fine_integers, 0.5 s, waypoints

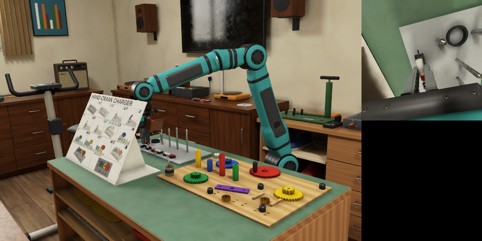R 750 -215 44, 0 0 -100, -100 -5 0, 13. Camera 1468 1043 446, -58 -79 -22, -80 60 -4
74983,-21495,4384,-22797,21614,22,1300

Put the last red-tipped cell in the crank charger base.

74994,-21381,4106,-22785,21629,20,0
